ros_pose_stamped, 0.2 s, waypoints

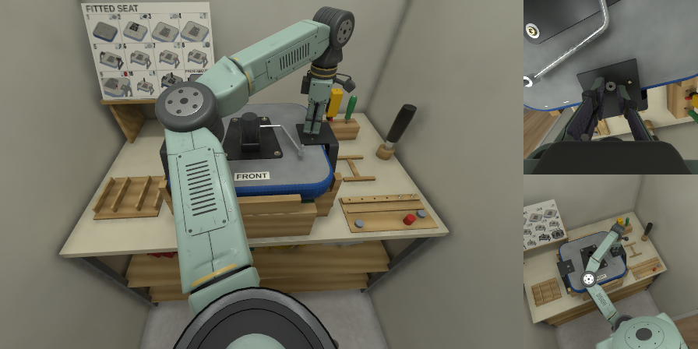R 770 -194 963, 1 0 -100, 96 -27 1, 20. Base. Head -4 47. Camera 236 -5 1329, 68 -5 -73, -7 -100 0
pose: {position: {x: 0.7699, y: -0.1942, z: 0.9628}, orientation: {x: 0.797, y: 0.603, z: 0.002, w: 0.002}}
gripper: {position: 0.0202}
base: {forward: 0.0000, left: 0.0000, turn_left: 0.000}
head: {pan: -0.069, tilt: 0.820}

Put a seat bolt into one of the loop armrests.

pose: {position: {x: 0.7549, y: -0.2329, z: 0.9786}, orientation: {x: 0.811, y: 0.585, z: 0.002, w: 0.002}}
base: {forward: 0.0001, left: -0.0002, turn_left: 0.000}
